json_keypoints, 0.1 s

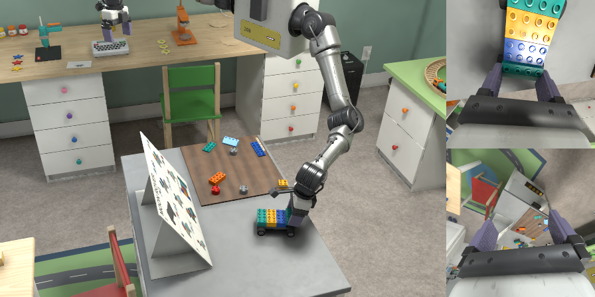R 526 -347 437, 6 10 -99, -97 -22 -8, 94. L 503 531 61, 13 -16 -98, -75 -66 0, 62. Base. Camera 1530 1174 1206, -58 -55 -59, -69 72 1
{"right": {"points": [519.1, -358.7, 556.6, 581.6, -334.4, 442.0, 470.8, -359.5, 432.9]}, "left": {"points": [487.1, 550.1, 178.3, 472.0, 503.7, 61.1, 534.2, 557.8, 60.7]}, "base": [0.0, 0.0, 0.000]}

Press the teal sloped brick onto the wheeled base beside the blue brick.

{"left": {"points": [488.0, 549.1, 175.8, 476.9, 506.0, 58.6, 531.5, 553.6, 58.3]}, "base": [-0.1, 0.0, 0.000]}
